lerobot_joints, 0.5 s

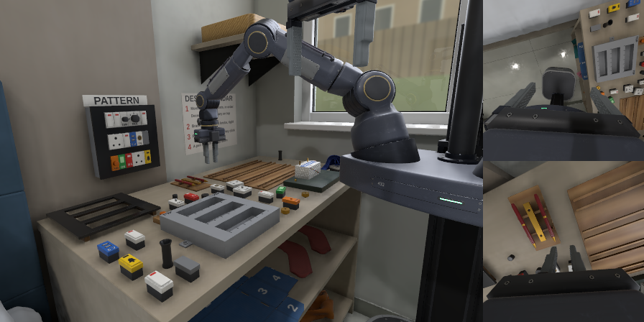R joints 34 47 -47 69 28 57 12, 331 -664 880, 0 0 -100, -100 -4 0, 25. L joints -42 36 -5 73 -13 84 41, 445 -35 1147, 0 0 -100, 0 -100 0, 110. Torso joints 552. Base. Camera 777 249 1093, -53 -82 -21, -84 54 -3
{"right_j1.pos": 33.6, "right_j2.pos": 46.8, "right_j3.pos": -46.5, "right_j4.pos": 69.4, "right_j5.pos": 27.8, "right_j6.pos": 57.3, "right_j7.pos": 12.0, "right_grip.pos": 22, "left_j1.pos": -42.2, "left_j2.pos": 36.1, "left_j3.pos": -5.1, "left_j4.pos": 73.1, "left_j5.pos": -12.8, "left_j6.pos": 83.6, "left_j7.pos": 40.7, "left_grip.pos": 100, "t1.pos": 552.4, "forward.pos": 0.0, "left.pos": 0.0, "turn_left.pos": 0.0}

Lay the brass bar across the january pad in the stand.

{"right_j1.pos": 42.1, "right_j2.pos": 62.1, "right_j3.pos": -40.6, "right_j4.pos": 41.8, "right_j5.pos": 27.3, "right_j6.pos": 65.6, "right_j7.pos": 7.8, "right_grip.pos": 22, "left_j1.pos": -42.3, "left_j2.pos": 36.0, "left_j3.pos": -5.1, "left_j4.pos": 73.3, "left_j5.pos": -12.8, "left_j6.pos": 83.6, "left_j7.pos": 40.7, "left_grip.pos": 100, "t1.pos": 552.4, "forward.pos": 0.0, "left.pos": -0.1, "turn_left.pos": 0.0}
